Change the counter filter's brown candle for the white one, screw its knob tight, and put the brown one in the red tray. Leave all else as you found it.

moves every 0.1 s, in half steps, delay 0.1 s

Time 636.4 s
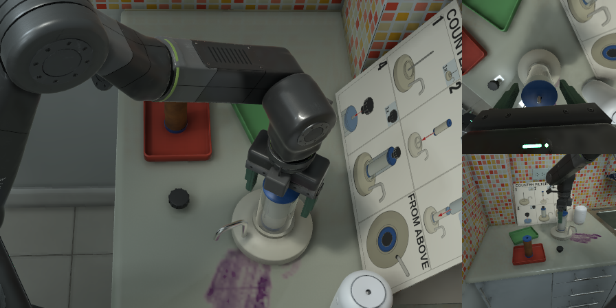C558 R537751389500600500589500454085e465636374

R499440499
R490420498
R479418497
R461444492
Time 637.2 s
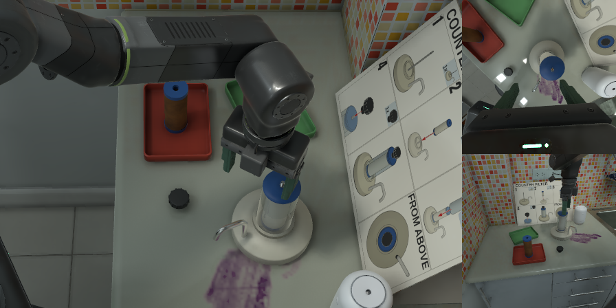C558 R525735388500600500589500454085e449627367

R412550530
R421552546
R430558551
R449574539
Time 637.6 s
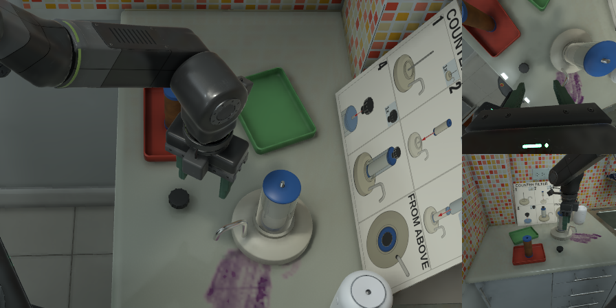C558 R506746393500600500589500454059e442625369

R469586525
R485576513
R494554505
R497528500
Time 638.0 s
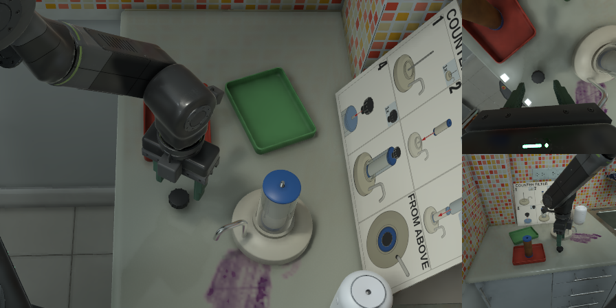C558 R498763400500600499589500454059e448630379

hold
R499498499
hold
R499502499
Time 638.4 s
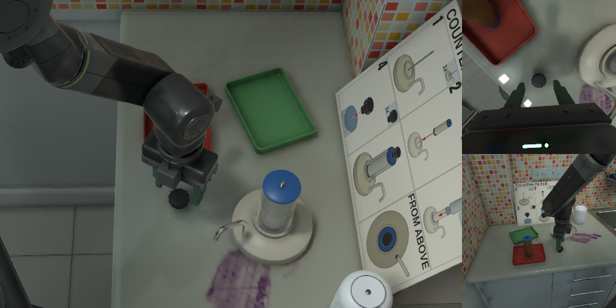C558 R498767400500600500589500454059e450631381

R499520499
R499538499
R497542500
R497536500
